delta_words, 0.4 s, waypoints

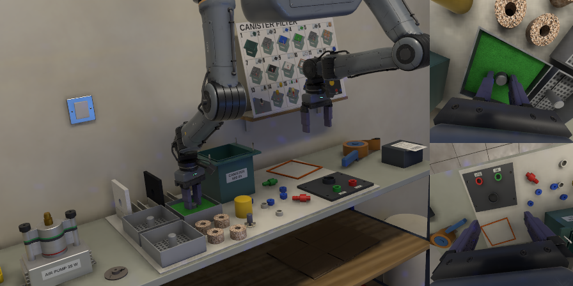R 330 413 1569, 0 100 0, -86 0 -52, 94. L -128 593 1389, 0 100 0, -68 0 -73, 34. Base. Camera 651, -3 27 96, 100 9 0

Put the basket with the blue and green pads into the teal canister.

R right 0 L up 5 tipaway 0 close 20 B500500500
